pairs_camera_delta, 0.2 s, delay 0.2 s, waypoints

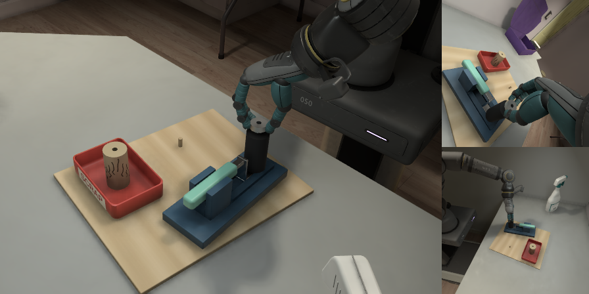R 53 -33 642, -5 76 65, -88 -34 32, 16, tips 13 26 104, 20 55 105, 6 54 105. Camera 1259, 6 -76 -65

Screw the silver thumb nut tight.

position x=+0 y=+0 z=+0 rotation rx=-0.8 ry=+17.1 rz=+14.7 grip=+1 thumb thumb_x=+0 thumb_y=-1 thumb_z=+0 index index_x=+0 index_y=+1 index_z=+0 middle middle_x=+0 middle_y=+1 middle_z=+0
